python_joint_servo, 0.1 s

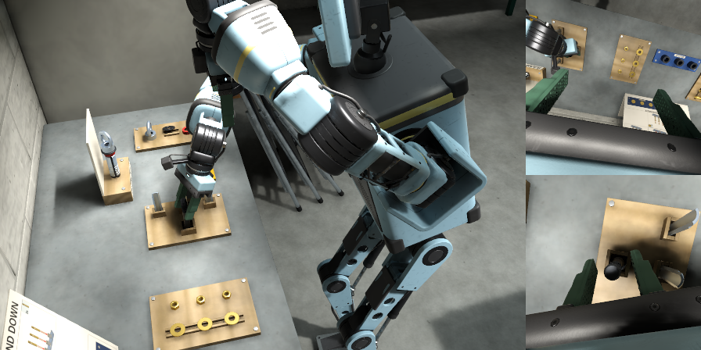R joints 91 26 -82 105 -126 80 56, 519 -46 91, 40 15 -90, 38 -93 1, 44. L joints 152 22 -89 75 -52 115 -118, 415 121 515, 0 -1 -100, 0 100 -1, 110. Torso joints 471. Base. Camera 522 1000 1109, -15 -73 -66, -97 22 -3
right.servo_j([1.589, 0.452, -1.435, 1.828, -2.198, 1.395, 0.982])
right.gripper.move(0.044)
left.servo_j([2.654, 0.387, -1.556, 1.311, -0.908, 2.010, -2.059])
left.gripper.move(0.110)
torso.move(0.471)
base.move(0.000, 0.000, 0.000)

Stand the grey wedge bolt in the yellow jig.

right.servo_j([1.569, 0.443, -1.459, 1.796, -2.225, 1.361, 0.969])
